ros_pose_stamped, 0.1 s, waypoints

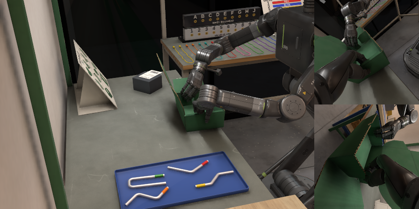R 525 -118 897, 55 -10 -83, 19 98 0, 0, tips 15 38 123, 22 51 126, 4 49 123, -12 48 120, -27 53 109. L 510 119 904, -6 -17 -98, 14 97 -18, 4, tips 15 -44 124, 23 -63 124, 6 -63 123, -11 -44 58, -22 -42 51. Base. Camera 959 1402 1646, -17 -88 -44, -98 21 -6
right_pose: {position: {x: 0.5245, y: -0.1180, z: 0.8973}, orientation: {x: 0.090, y: 0.952, z: -0.026, w: 0.292}}
right_gripper: {position: 0.0000}
right_thumb: {thumb_x: 0.0146, thumb_y: 0.0380, thumb_z: 0.1232}
right_index: {index_x: 0.0217, index_y: 0.0505, index_z: 0.1257}
right_middle: {middle_x: 0.0040, middle_y: 0.0494, middle_z: 0.1232}
right_ring: {ring_x: -0.0123, ring_y: 0.0478, ring_z: 0.1204}
right_little: {little_x: -0.0268, little_y: 0.0526, little_z: 0.1085}
left_pose: {position: {x: 0.5104, y: 0.1193, z: 0.9045}, orientation: {x: -0.072, y: -0.993, z: 0.087, w: 0.022}}
left_gripper: {position: 0.0042}
left_thumb: {thumb_x: 0.0146, thumb_y: -0.0436, thumb_z: 0.1240}
left_index: {index_x: 0.0229, index_y: -0.0631, index_z: 0.1239}
left_middle: {middle_x: 0.0056, middle_y: -0.0625, middle_z: 0.1232}
left_ring: {ring_x: -0.0106, ring_y: -0.0443, ring_z: 0.0578}
left_little: {little_x: -0.0223, little_y: -0.0416, little_z: 0.0508}
base: {forward: 0.0000, left: 0.0000, turn_left: 0.000}

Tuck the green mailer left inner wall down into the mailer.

right_pose: {position: {x: 0.5250, y: -0.1177, z: 0.8965}, orientation: {x: 0.089, y: 0.953, z: -0.027, w: 0.288}}
right_gripper: {position: 0.0006}
right_thumb: {thumb_x: 0.0139, thumb_y: 0.0651, thumb_z: 0.1102}
right_index: {index_x: 0.0187, index_y: 0.0310, index_z: 0.1165}
right_middle: {middle_x: 0.0047, middle_y: 0.0426, middle_z: 0.1188}
right_ring: {ring_x: -0.0113, ring_y: 0.0453, ring_z: 0.1196}
right_little: {little_x: -0.0261, little_y: 0.0517, little_z: 0.1085}
left_pose: {position: {x: 0.5101, y: 0.1206, z: 0.9014}, orientation: {x: -0.059, y: -0.975, z: 0.211, w: 0.041}}
left_gripper: {position: 0.0010}
left_thumb: {thumb_x: 0.0187, thumb_y: -0.0758, thumb_z: 0.1070}
left_index: {index_x: 0.0224, index_y: -0.0560, index_z: 0.1212}
left_middle: {middle_x: 0.0053, middle_y: -0.0559, middle_z: 0.1205}
left_ring: {ring_x: -0.0104, ring_y: -0.0434, ring_z: 0.0560}
left_little: {little_x: -0.0220, little_y: -0.0416, little_z: 0.0507}
base: {forward: 0.0008, left: 0.0001, turn_left: 0.000}
